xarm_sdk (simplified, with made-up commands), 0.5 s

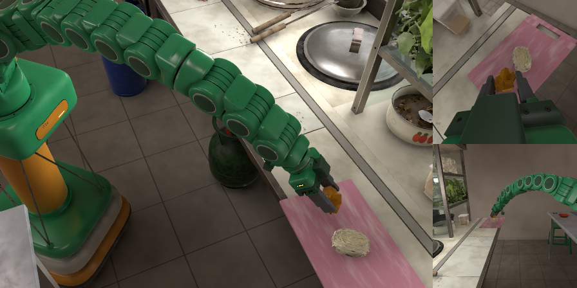R 1013 -15 903, 66 3 -75, 6 -100 1, 47. Camera 969 -600 1713, -24 60 -76, 93 37 0
arm.set_servo_cartesian([1012.9, -14.9, 903.5, 179.1, -41.5, 4.0])
arm.set_gripper_position(421)

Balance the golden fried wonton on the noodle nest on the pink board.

arm.set_servo_cartesian([1057.6, -71.0, 903.1, 179.1, -41.8, 4.0])
arm.set_gripper_position(409)
